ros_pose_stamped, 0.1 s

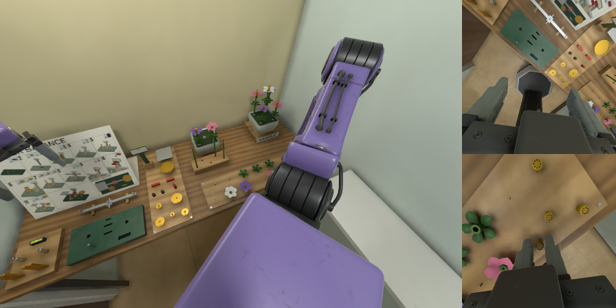R 117 -581 25, 3 -8 -100, -90 -43 0, 22. L 565 38 405, 0 0 -100, 0 -100 0, 94. Base. Head -55 52. Camera 93 -62 730, 35 -50 -79, -82 -57 0
right_pose: {position: {x: 0.1175, y: -0.5807, z: 0.0254}, orientation: {x: 0.845, y: -0.533, z: 0.034, w: 0.023}}
right_gripper: {position: 0.0219}
left_pose: {position: {x: 0.5648, y: 0.0375, z: 0.4047}, orientation: {x: 1.000, y: 0.000, z: 0.000, w: 0.000}}
left_gripper: {position: 0.0940}
base: {forward: 0.0000, left: 0.0000, turn_left: 0.000}
head: {pan: -0.958, tilt: 0.911}

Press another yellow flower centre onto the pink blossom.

right_pose: {position: {x: 0.1173, y: -0.5809, z: 0.0256}, orientation: {x: 0.845, y: -0.533, z: 0.036, w: 0.023}}
left_pose: {position: {x: 0.5649, y: 0.0378, z: 0.4045}, orientation: {x: 1.000, y: 0.000, z: 0.000, w: 0.000}}
head: {pan: -0.956, tilt: 0.911}
